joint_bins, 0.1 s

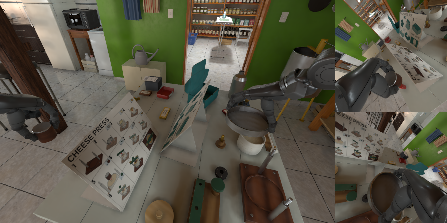R joints 68 72 -43 115 89 -79 9, 420 -301 347, -1 0 -100, 85 52 0, 96, tips 15 -23 117, 21 117 118, 4 116 119, -12 111 120, -29 108 100. L joints 119 77 -100 116 97 -67 10, 416 300 360, 0 1 -100, -87 50 0, 37, tips 15 -21 125, 24 -73 125, 6 -73 125, -10 -43 56, -22 -42 51. Torso joints 360. Base. Camera 79 -12 665, 78 -8 -62, -10 -99 0

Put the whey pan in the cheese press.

128 128 128 128 128 128 128 255 128 128 128 128 128 128 128 128 128 128 128 128 128 128 128 128 128 128 128 128 128 128 58 128 128 128 128 128 128 128 128 128 128 128 128 128 128 128 128 129 123 129
